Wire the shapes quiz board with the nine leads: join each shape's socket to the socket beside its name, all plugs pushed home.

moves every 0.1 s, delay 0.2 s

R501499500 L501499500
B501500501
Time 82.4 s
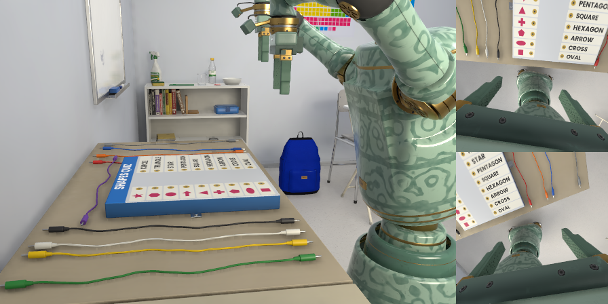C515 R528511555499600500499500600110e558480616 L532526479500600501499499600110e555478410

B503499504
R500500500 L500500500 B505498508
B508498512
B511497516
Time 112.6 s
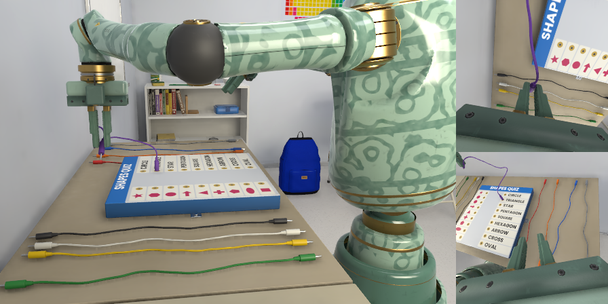C515 R499536575441570461445500584021e599515616 L439546442498600503597501523011e493502391

L538473516524489506500
L546488520524491507500
L552504522524494508500
L550521522522497508500
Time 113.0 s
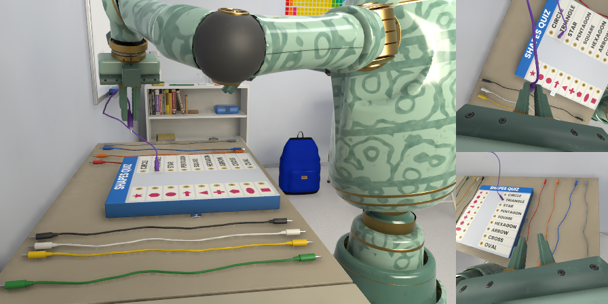C515 R499536575441570461445500584021e599515616 L455536450484592536592501539011e506502373

L544533521519500507500
L540541521517504506500
L537545520514506505500
L534544519510506503500
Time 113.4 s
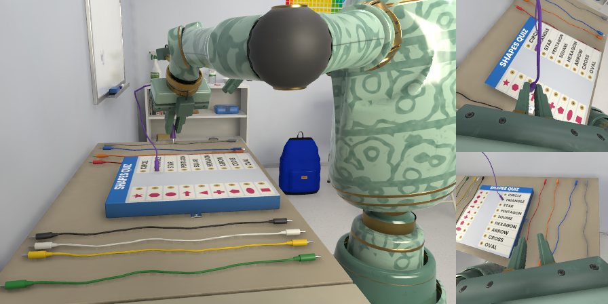C515 R499536575441570461445500584021e599515616 L474550459474575560592500539011e521502361

L530542519507505502500
L518535518504503501500
L505526515e488518512
L500515508
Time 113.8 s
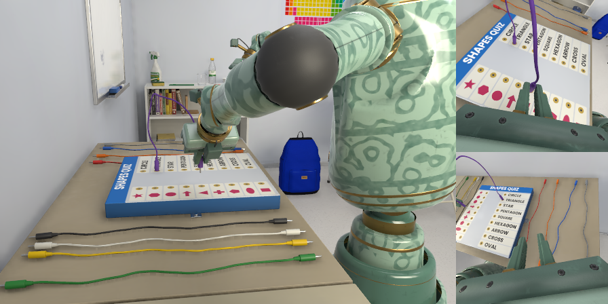C515 R499536575441570461445500584021e599515616 L486568468476567570595500533011e520509363

hold
hold
L500499500
hold
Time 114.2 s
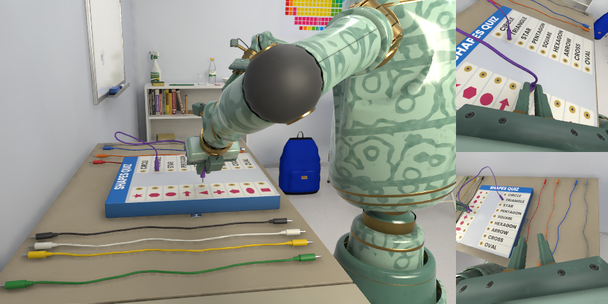C515 R499536575441570461445500584021e599515616 L486572470476567570595500533011e518512365

hold
hold
L499502500
L498504500
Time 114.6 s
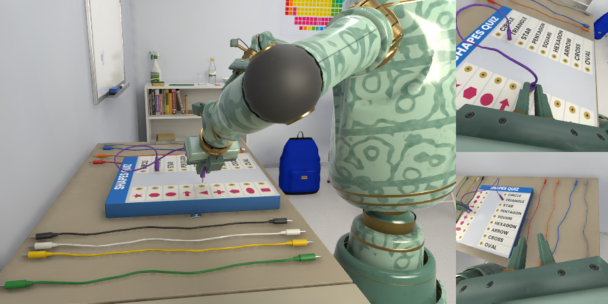C515 R499536575441570461445500584021e599515616 L485572470476567570595500533011e518512365

L498505499
L500506499
L501506500
L500505500
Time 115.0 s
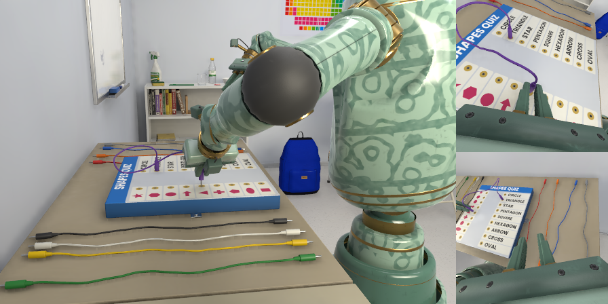C515 R499536575441570461445500584021e599515616 L485574470476567570595500532011e517513366

L500503500
hold
hold
L500507500
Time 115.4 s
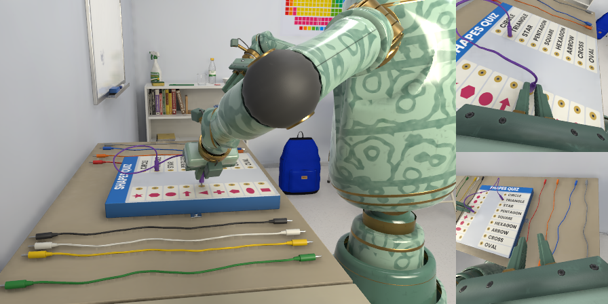C515 R499536575441570461445500584021e599515616 L485575470476567570595500533011e517513366

L500511500
L500512500
L500514499
hold
